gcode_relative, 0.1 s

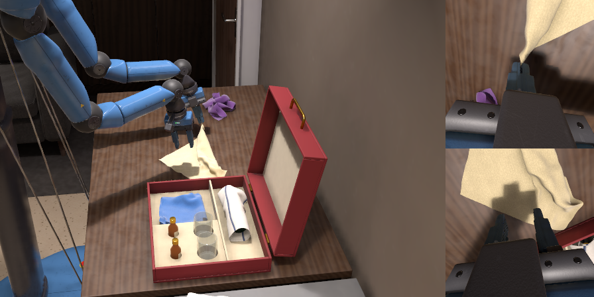R 509 31 110, 17 5 -98, 96 -24 15, 42. L 598 271 71, 31 -11 -94, -95 4 -31, 1. Base. Camera 359 -1693 1172, 14 84 -53, 99 -16 1

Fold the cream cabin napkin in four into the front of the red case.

T1 G91 G1 X-11.2 Y9.1 Z-5.2 A-0.9 B1.2 C1.5 S42.1
T2 G91 G1 X0.0 Y0.0 Z0.0 A0.0 B0.0 C0.0 S0.0
